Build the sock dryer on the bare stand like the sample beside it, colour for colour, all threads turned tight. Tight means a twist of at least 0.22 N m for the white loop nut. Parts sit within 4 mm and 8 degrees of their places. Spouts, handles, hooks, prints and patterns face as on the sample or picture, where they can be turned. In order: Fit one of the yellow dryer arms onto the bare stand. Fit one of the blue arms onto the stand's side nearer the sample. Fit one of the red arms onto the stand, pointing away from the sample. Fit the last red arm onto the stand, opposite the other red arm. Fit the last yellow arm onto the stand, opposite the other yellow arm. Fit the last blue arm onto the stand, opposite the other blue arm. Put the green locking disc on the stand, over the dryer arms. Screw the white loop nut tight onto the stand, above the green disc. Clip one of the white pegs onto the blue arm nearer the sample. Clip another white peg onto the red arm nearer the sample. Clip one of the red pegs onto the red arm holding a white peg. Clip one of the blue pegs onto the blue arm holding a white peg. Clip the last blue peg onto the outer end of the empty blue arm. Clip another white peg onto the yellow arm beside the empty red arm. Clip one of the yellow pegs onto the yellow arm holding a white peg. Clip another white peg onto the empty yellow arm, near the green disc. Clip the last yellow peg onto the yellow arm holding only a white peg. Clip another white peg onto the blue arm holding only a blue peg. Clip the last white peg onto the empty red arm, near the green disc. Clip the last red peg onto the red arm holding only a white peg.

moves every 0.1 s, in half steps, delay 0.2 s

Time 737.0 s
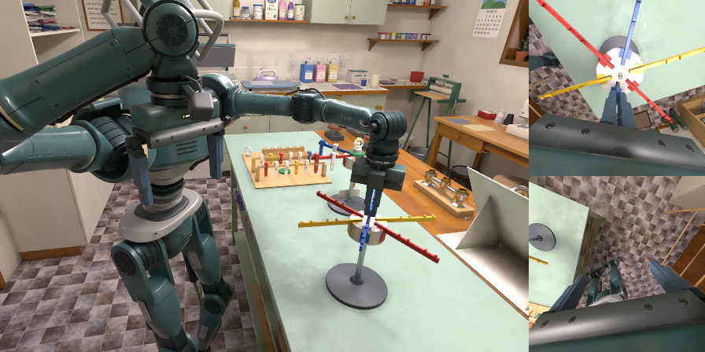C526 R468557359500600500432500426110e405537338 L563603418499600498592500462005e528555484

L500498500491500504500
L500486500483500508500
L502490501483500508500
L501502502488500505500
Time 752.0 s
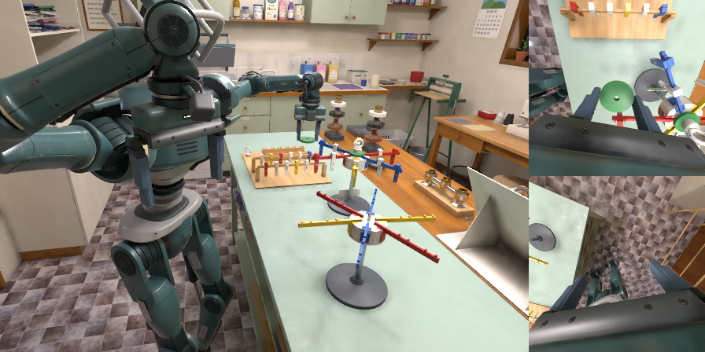C526 R469557359500600500432500426110e404536338 L540602539501600500600499499057e487560590

L531500367500518500500
L531500367500518500500e605492418
L531500367498518499500
L533498368498516499500
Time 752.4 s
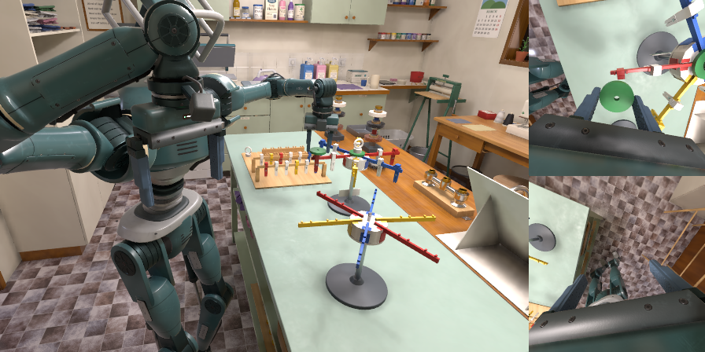C526 R469557359500600500432500426110e404536338 L547602511500600501599500486057e510559575

L532500363498516499500
L531502365501518498500
L531502365501518498500
L531502365498516499500e547494374
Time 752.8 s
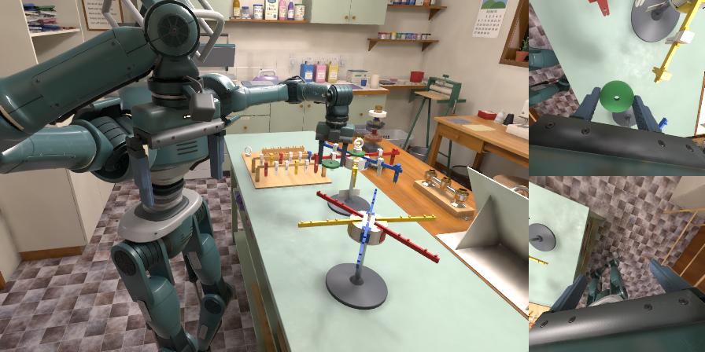C526 R469557359500600500432500426110e404536338 L553602482500600500597500474057e528558551

L533502368498516499500e533490372
L533504368498514499500
L533502368499514498500
L533498368499514498500
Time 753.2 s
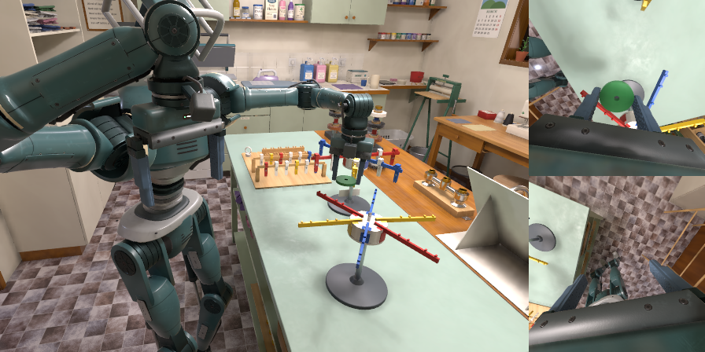C526 R468558359500600500432500426110e405537338 L559603454499600500593501463057e535557524

L530502377499512498500
L524504405498508499500
L517502434
L511500470499502498500
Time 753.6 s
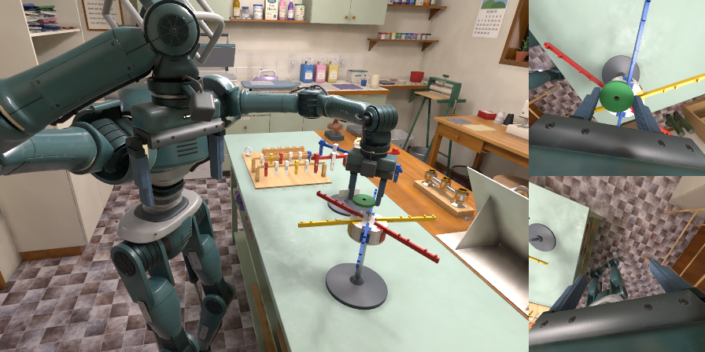C526 R468557359500600500432500426110e405537338 L565603429499600500589501455057e532556496

L507500492
hold
hold
L499506502501500502500
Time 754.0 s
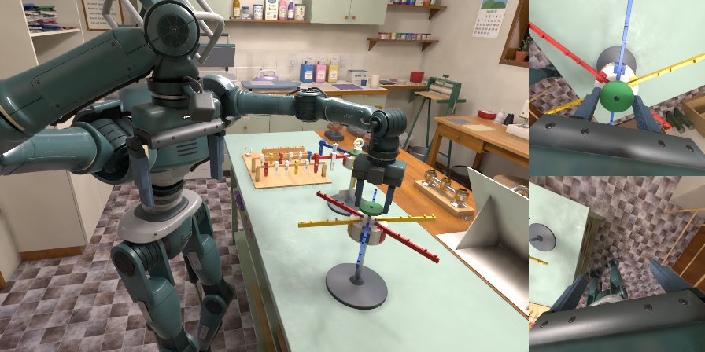C526 R469557359500600500432500426110e405537338 L566603425500600499589499455057e531556490

L499512502
L499516502
L499516502500502500500
hold
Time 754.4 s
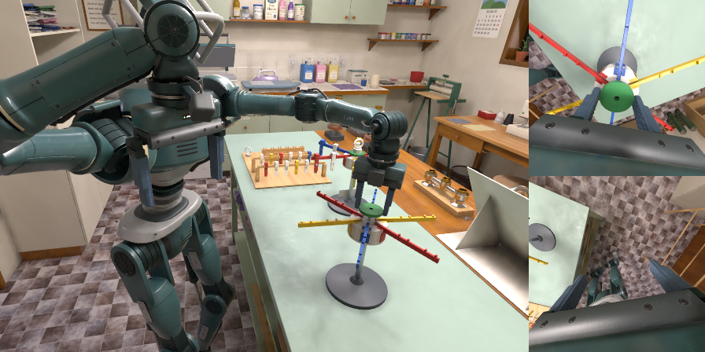C526 R469557359500600500432500426110e405537338 L566605425499600500589501455057e531557490

hold
hold
L500510500
L500518500
L500520500
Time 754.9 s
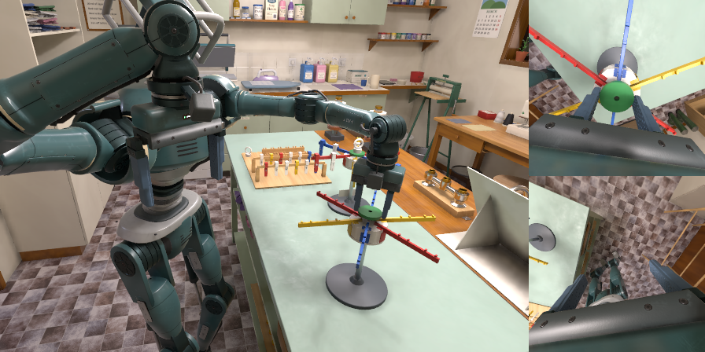C526 R469557359500600500432500426110e405537338 L566607425499600500589501454057e531558491

L500514500
hold
hold
L500502500500500500511
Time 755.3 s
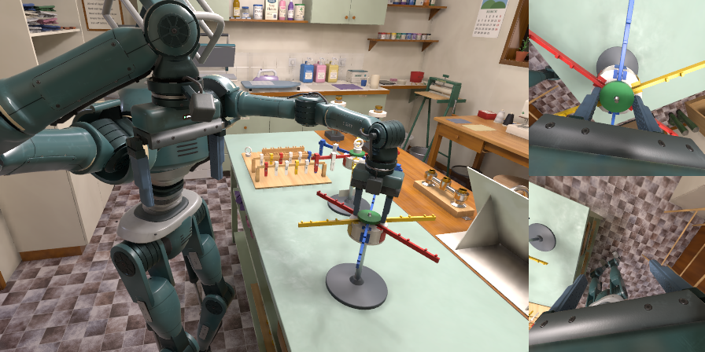C526 R468557359500600500432500426110e405537338 L566610425499600500589501454057e531559491

hold
hold
hold
hold
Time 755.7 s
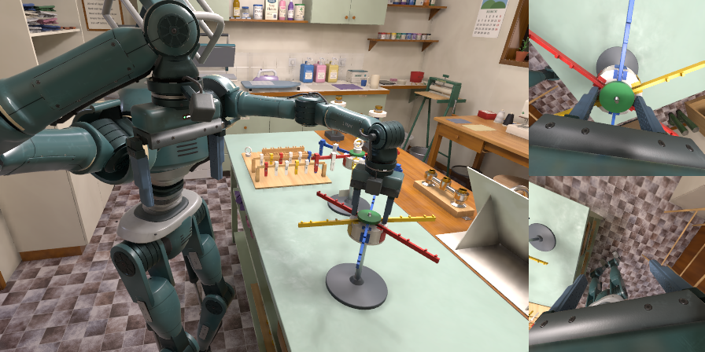C526 R469557359500600500432500426110e405537338 L566610425499600500589501454068e531559491

hold
L500480500
L501460504
L498450514
L495456532500504500460
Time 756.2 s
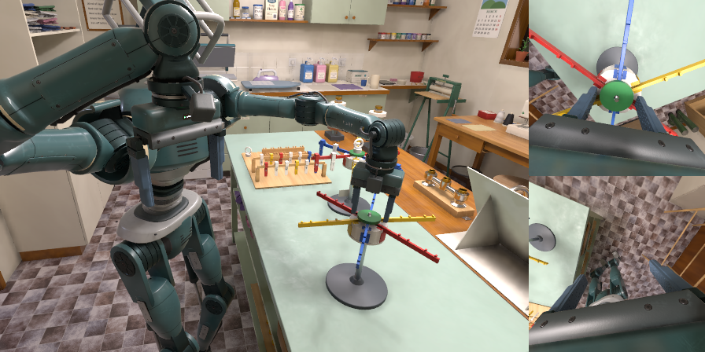C526 R469557359500600500432500426110e405537338 L566606425499600500589500454068e531557491

L491472566500508500460
L486490598500512500460
L481498622500514500464
L476502631499516502500
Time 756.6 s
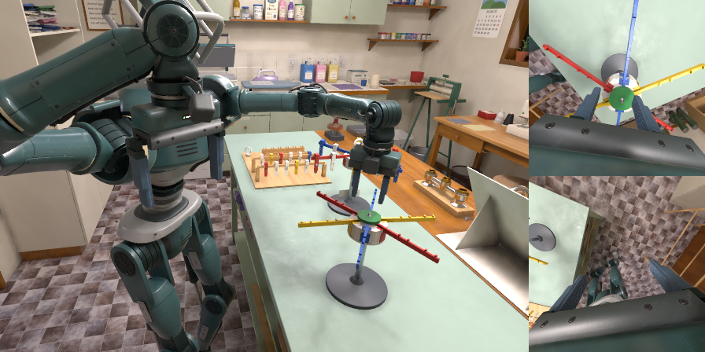C526 R469557359500600500432500426110e405537338 L564600438500600500586500449048e535555506

L476502633501518502500
L474504632501520502500
L474504630502520501500
L474504632502522501500
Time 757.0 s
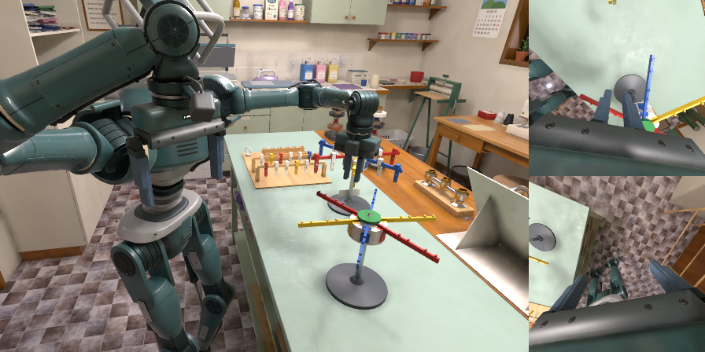C526 R469557359500600500432500426110e405537338 L560600465500600500579500439021e534556534

L472504631499522502500
L470504631499522502500
L468502630501522502500e427500606
L466502630502524501500
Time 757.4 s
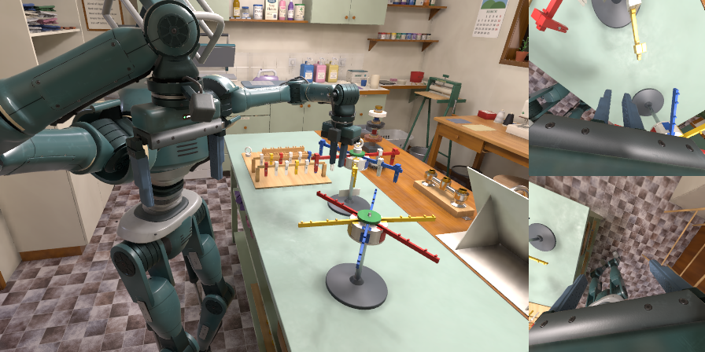C526 R469557359500600500432500426110e405537338 L554601493501600499569499428021e523559560

L464502629502524501500
L463504627502524501500
L461502626499526502500
L457504625499526502500
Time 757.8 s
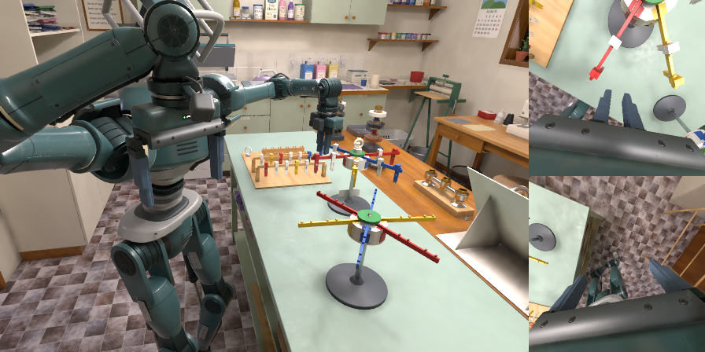C526 R469557359500600500432500426110e404537338 L547601520501600500555500417021e504559580

L455502624500524500500
L453502624502524501500
L451508623502526501500
Re498500499 L448518620502526501500e386510521
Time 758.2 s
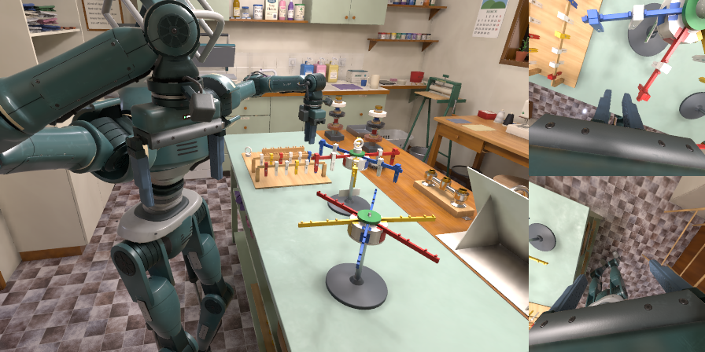C526 R469557359500600500432500426110e404536338 L537601546500600500540500408021e480560592

L447530618500524500500
L448542612500524500500
L447548609502524501500
L445548609502524501500e415508490
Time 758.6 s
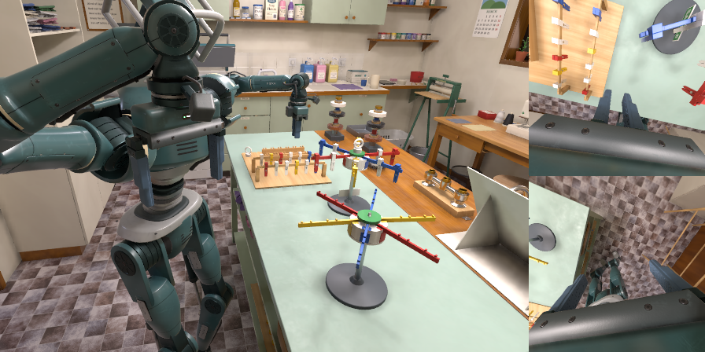C526 R468557359500600500432500426110e404536338 L526607571500600500522500403021e456561595

L443546608500522500500e422508488
L441548608500522500500e436508485
L439548609502522501500e442504485
L437548607502522501500e452506486
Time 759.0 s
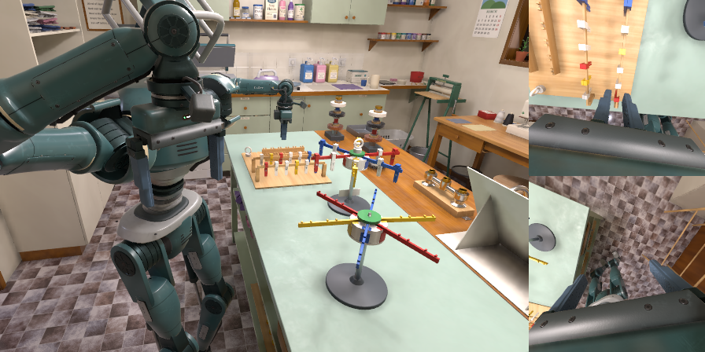C526 R468557359500600500432500426110e405537338 L514618594500600500506500400021e440562593

L435548606500520500500e462512487
L435548606500520500500e476514491
L436548604500520500500e485514494
L434548604502520501500
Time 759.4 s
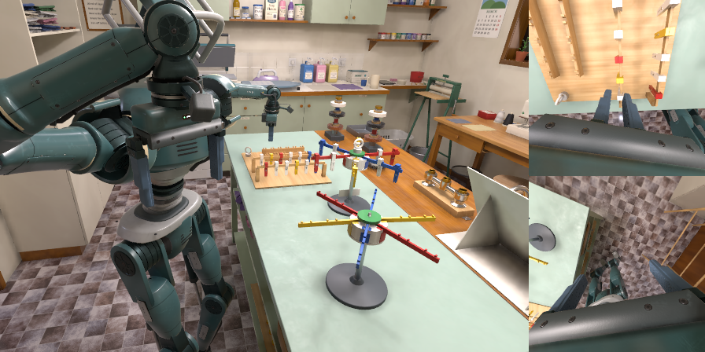C526 R469557359500600500432500426110e404536338 L499629620500600500490500401021e432564590

L435546602502518501500
L435546602502516499500
L437546600501516498500e524530505
L441542593500514500500e536532506
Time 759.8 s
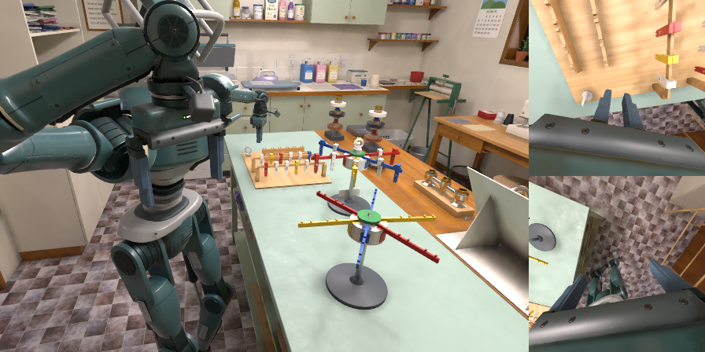C526 R469557359500600500432500426110e404536338 L486638639500600500479500402021e432568590

L454532570502510501500e536524511
L469520547502508501500e529516507
L487508523
hold
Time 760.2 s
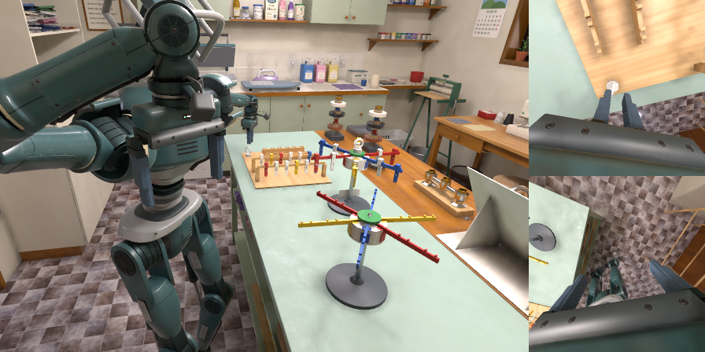C526 R469557359500600500432500426110e404536338 L476646654500600500471500404021e439573591

L502500501
L502500501
hold
L502504501
L500522500
L499542498501502498500
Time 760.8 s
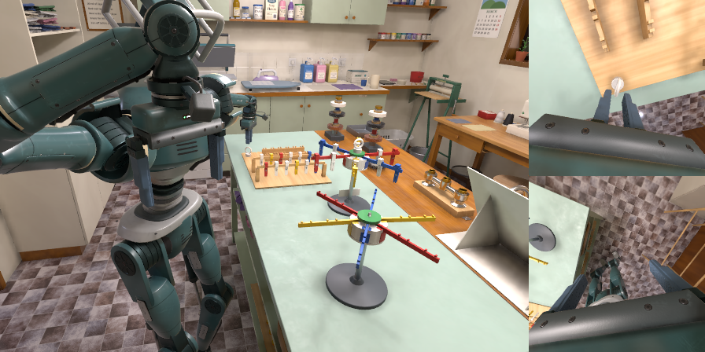C526 R469557359500600500432500426110e404536338 L475646655500600500471500404021e440574592

L498542499
L498530499
L500514500
hold
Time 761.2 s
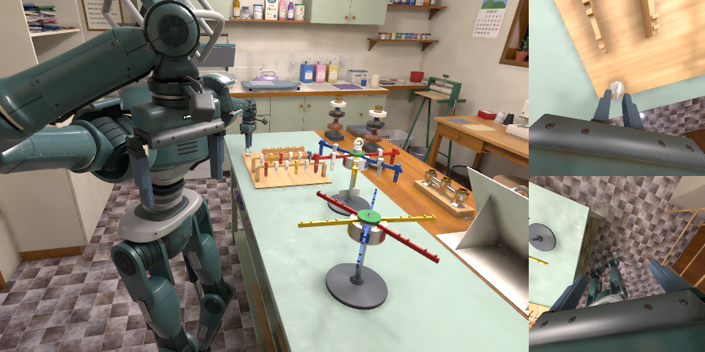C526 R469557359500600500432500426110e404536338 L475653655501600500470501405021e441578591

hold
L500500500500500500480
hold
hold
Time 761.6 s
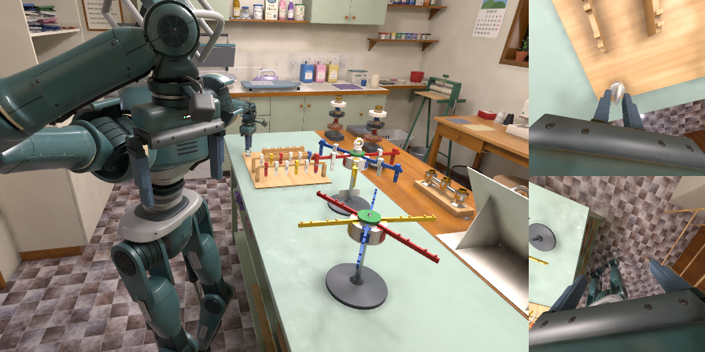C526 R469557359500600500432500426110e404536338 L475655655500600500470501405021e442578591

hold
hold
hold
hold
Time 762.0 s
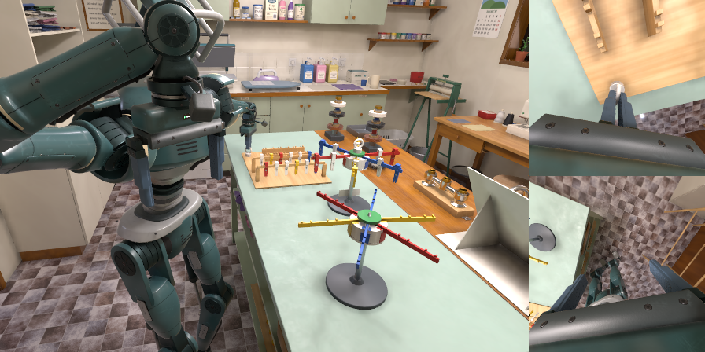C526 R469557359500600500432500426110e404536338 L475655655500600500470501405006e442578591

hold
L500478500
L501456498
L505436491
L513430479
L531434451e460468493
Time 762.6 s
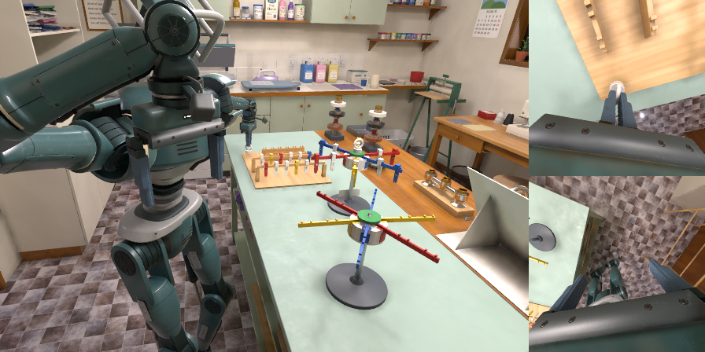C526 R469557359500600500432500426110e404536338 L476647654500600501470501405006e439573591

L549444425
L562448408498502499500
L567450401
L568450395e488478497
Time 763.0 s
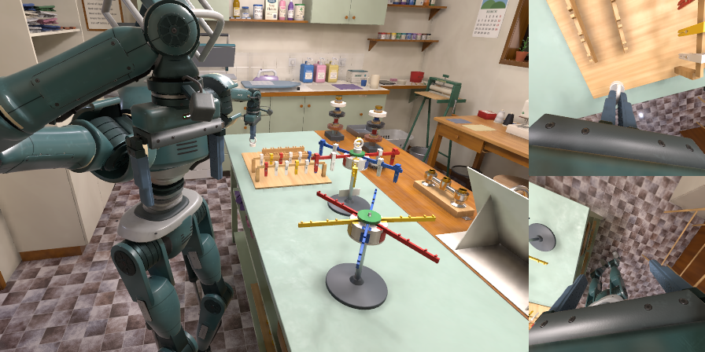C526 R468557359500600500432500426110e404536338 L485633641501600501469501405006e431566590

Re500502500 L568452395e502484501
L568452395498502501500e511484505
L568450395e522486511
L566450394e530490513
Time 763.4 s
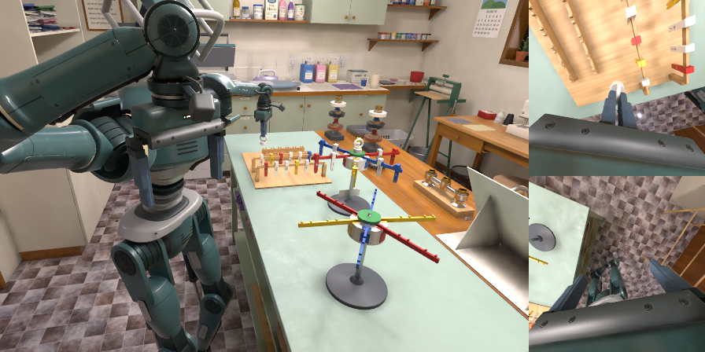C526 R468557359500600500432500426110e404536338 L499623619500600501468501405006e430561590

L567450393500502500500
L565450392
L563450391498502499500
L561450393498502499500e571502515
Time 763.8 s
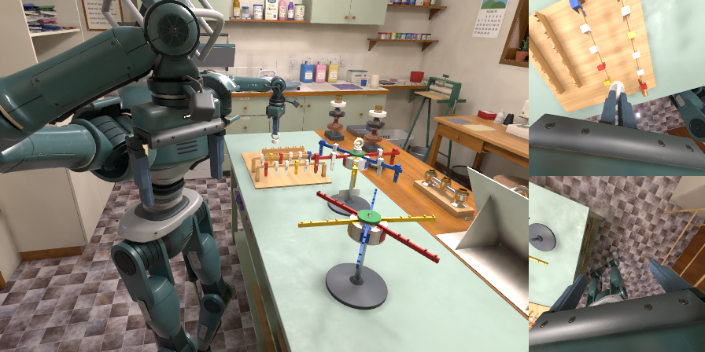C526 R469557359500600500432500426110e404536338 L513612596500600502467502406006e438558592

L559452392
L557452390
L554452387498502499500
L554452387
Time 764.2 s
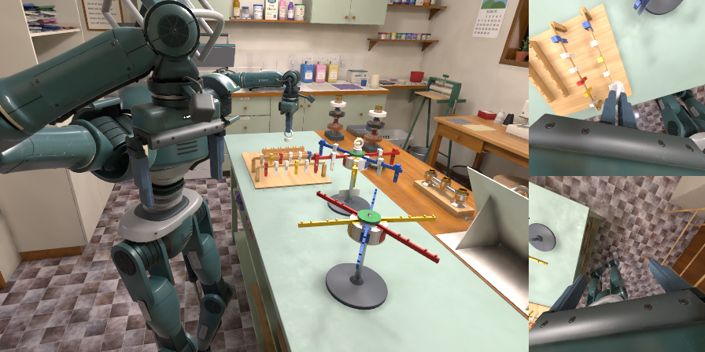C526 R469557359500600500432500426110e404536338 L525602573501600501466501406006e455558595

L552456386500502500500
L552470380499504502500
L549486375
L547496374498502499500
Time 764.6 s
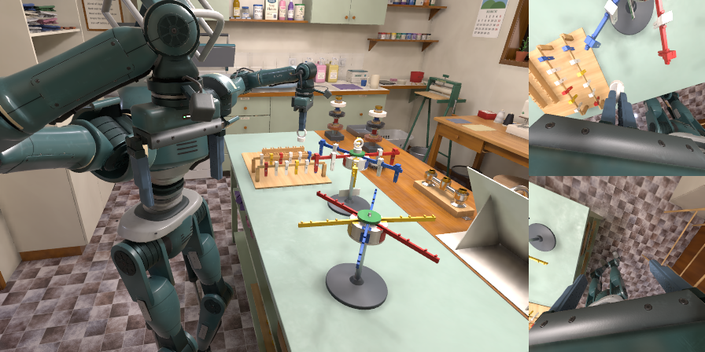C526 R468557359500600500432500426110e404536338 L536593549501600501464501407006e479558592

L545500374498502499500
L542500373500504500500
Re500502500 L540500372e607504421
L538500371
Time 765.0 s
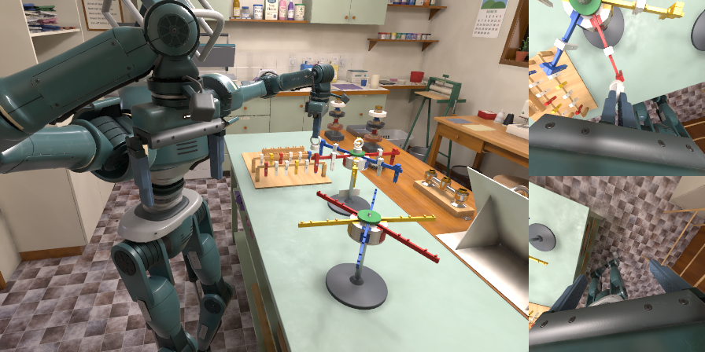C526 R469557359500600500432500426110e404536338 L546592522500600500462500407006e505560579

L535498373499502498500
L533500372e575492399
L533502374501502498500e563478398
L531502372e554476393
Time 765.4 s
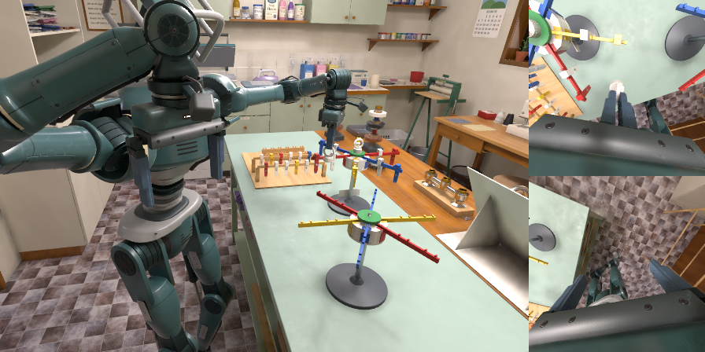C526 R469557359500600500432500426110e404536338 L554592491500600500461500408006e523559559

L530502371e546484386
L528500369499502498500e537490382
L528502371
L526504370
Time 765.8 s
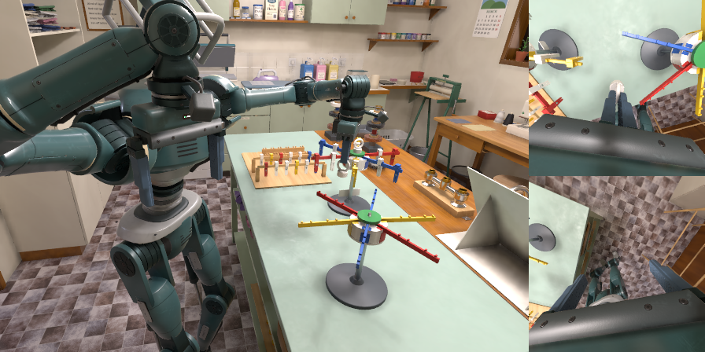C526 R469557359500600500432500426110e405537338 L559593467500600501460501408006e534555534

L524504367498502499500
L523502373
L522502381499502498500
L519502408
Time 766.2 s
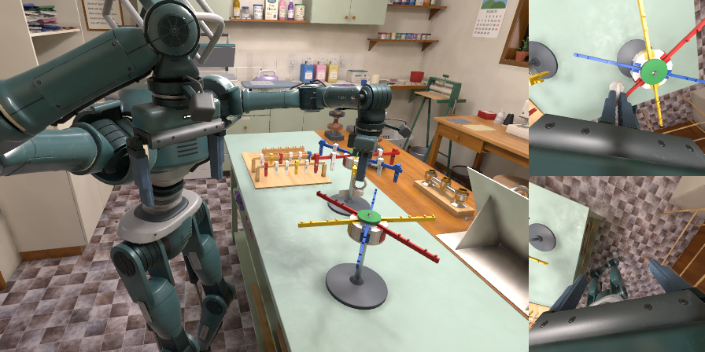C526 R469557359500600500432500426110e405537338 L565593436500600501459500409006e534554506

L512502437
L508500471
L505500491
L502500501
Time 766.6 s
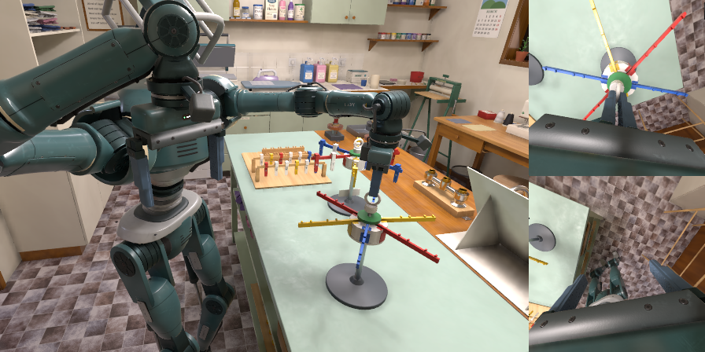C526 R468557359500600500432500426110e405537338 L566594425501600500459501409006e530552489

hold
hold
L496504499499502502500
L494508500
L494510500
